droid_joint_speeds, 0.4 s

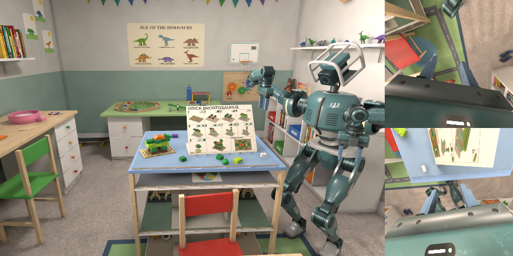R joints 149 58 -115 119 -53 101 -100, 323 -248 277, 0 -2 -100, -38 -92 2, 54. L joints 126 66 -115 131 -74 87 89, 327 251 131, -1 0 -100, -47 88 0, 54. Torso joints 258. Base. Camera 1447 639 584, -54 -79 -31, -83 56 0

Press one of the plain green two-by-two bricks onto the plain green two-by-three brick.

[0.00, 0.00, 0.00, 0.00, 0.00, 0.00, 0.00, 0.51, 0.00, 0.00, 0.00, 0.00, 0.00, 0.00, 0.00, 0.51, 0.000, 0.002, 0.016, -0.087]
